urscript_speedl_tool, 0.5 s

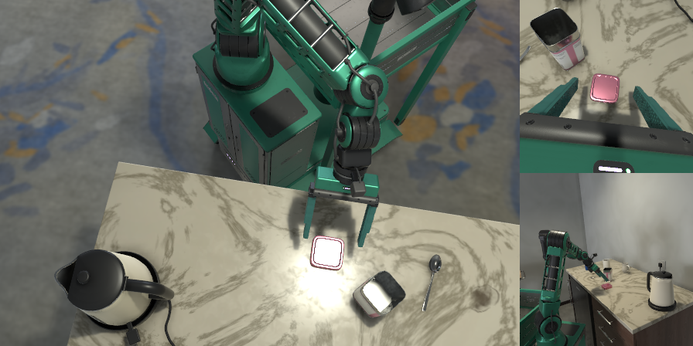R 172 1095 237, -9 81 -58, -99 1 16, 112. Camera 1190, 0 94 33, 100 0 0

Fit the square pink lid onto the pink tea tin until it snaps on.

speedl(in_tool([-0.029, 0.001, 0.092, -0.02, 0.00, 0.01]), a=5)
rq_move(58)
